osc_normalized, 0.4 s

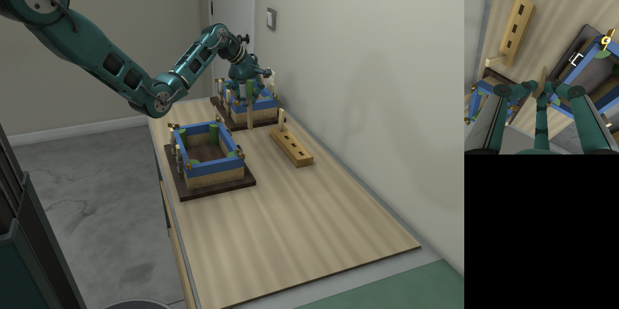R 572 252 225, 14 4 -99, -99 1 -14, 8, tips 0 -17 152, 9 5 150, -9 5 150. Base. Camera 202 -697 709, 26 79 -56, 95 -32 -2

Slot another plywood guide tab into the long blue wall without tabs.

[-0.329, 0.216, 0.045, -0.004, 0.049, -0.002, 1.00, 0.000, -0.012, 0.006, -0.019, 0.006, -0.012, 0.018, 0.007, -0.013, 0.000, 0.000, 0.000]
